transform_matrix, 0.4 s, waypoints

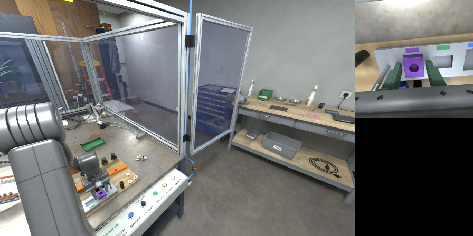R 514 -148 45, -1 0 -100, 0 100 0, 45. Base. Camera -106 -69 707, 61 -67 -42, -74 -67 0
matrix: -1.000 0.002 -0.005 0.514 0.002 1.000 -0.001 -0.148 0.005 -0.001 -1.000 0.045; gripper: 0.045
base: 0.000 0.000 0.000

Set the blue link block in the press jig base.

matrix: -0.976 0.219 -0.007 0.525 0.219 0.976 0.000 -0.156 0.006 -0.001 -1.000 0.107
